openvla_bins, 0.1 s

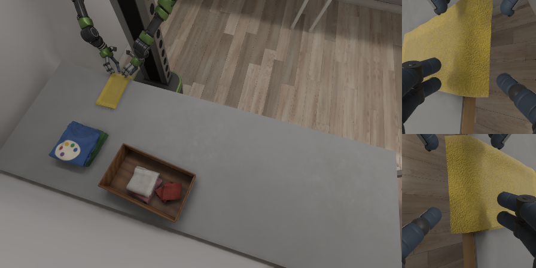R -573 -424 1250, 34 89 32, -19 40 -90, 59, tips 0 -39 145, 12 38 147, -12 38 146. L -484 -398 1241, -68 60 41, 20 -39 90, 59, tips 0 39 146, 12 -38 147, -12 -38 146. Base. Camera 1835, 1 -34 -94

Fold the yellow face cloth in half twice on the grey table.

128 129 129 120 125 129 121 128 128 128 128 128 128 128 128 128 128 128 129 120 126 129 121 128 128 128 128 128 128 128 128 128 128 128 128
